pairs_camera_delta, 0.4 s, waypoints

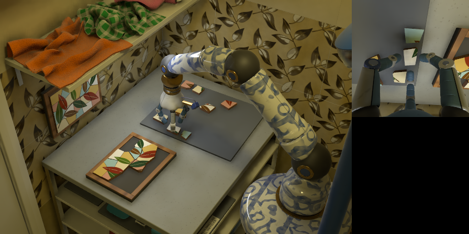R -11 22 1766, 1 76 65, -85 34 -39, 45, tips 0 -30 147, 26 15 146, -26 16 147. Base. Camera 1206, -1 -76 -65

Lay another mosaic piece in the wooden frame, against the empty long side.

position x=+1 y=+11 z=+9 rotation rx=+0.0 ry=+0.3 rz=-0.3 grip=+1 thumb thumb_x=+0 thumb_y=+0 thumb_z=+0 index index_x=+0 index_y=+1 index_z=+0 middle middle_x=-1 middle_y=+0 middle_z=+0 | base forward=+0 left=+0 turn_left=+0.0
